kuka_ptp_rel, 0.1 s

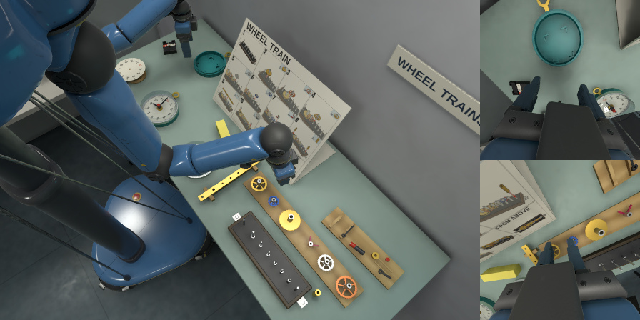R joints 54 1 117 3 -109 -18, 313 -513 122, 14 -10 -99, -57 -82 0, 30. L joints -18 25 85 0 -110 -33, 551 59 121, 0 0 -100, -78 -62 0, 76. Torso joints 773. Base. Camera -69 -659 955, 37 29 -88, 60 -80 -1

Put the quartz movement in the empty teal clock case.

R: PTP_REL {A1 -0.03, A2 0.09, A3 0.15, A4 0.00, A5 -0.25, A6 0.04}
L: PTP_REL {A1 -0.04, A2 0.12, A3 0.02, A4 0.00, A5 -0.14, A6 0.04}
SET_torso({t1 -2.2})
